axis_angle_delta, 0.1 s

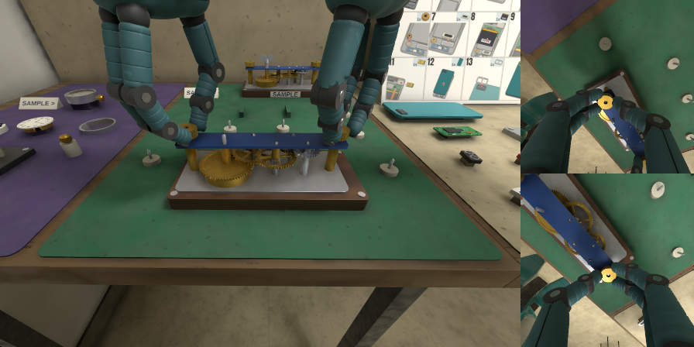R 391 -78 76, -1 0 -100, 80 -60 -1, 12, tips 0 -16 145, 12 14 146, -12 14 146. L 395 76 75, -1 -1 -100, 83 -56 0, 12, tips 0 15 146, 12 -14 147, -12 -15 146. Base. Head 0 37. Camera 188 0 165, 80 0 -60, 0 -100 0

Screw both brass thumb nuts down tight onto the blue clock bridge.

right position: 0.1 0.1 0.1; rotation: 0.00 0.00 -1.00 28.0; gripper: 0.0; thumb: 0.0 1.0 -0.4; index: 0.0 -0.8 -0.3; middle: 0.0 -0.6 -0.2
left position: -0.1 0.0 0.0; rotation: 0.00 0.00 -1.00 28.0; gripper: 0.0; thumb: 0.0 -1.0 -0.4; index: 0.0 0.6 -0.2; middle: 0.0 0.5 -0.2
base: 0.0 0.0 0.0
